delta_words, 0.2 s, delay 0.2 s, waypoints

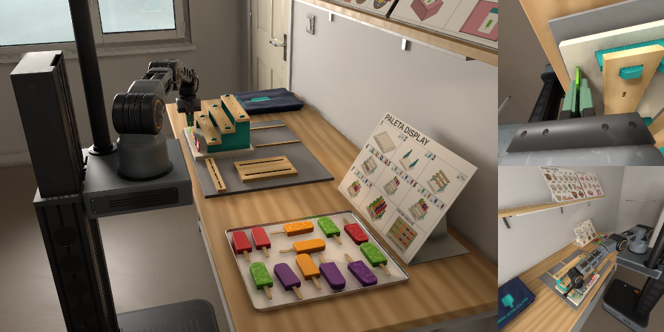R -255 698 1789, 2 99 -10, 97 0 25, 3. Base. Camera 775, -1 45 89, 100 1 0

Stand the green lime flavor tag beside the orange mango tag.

R down 3 near 3 tipaway 5 tipleft 1 close 3 B500500501
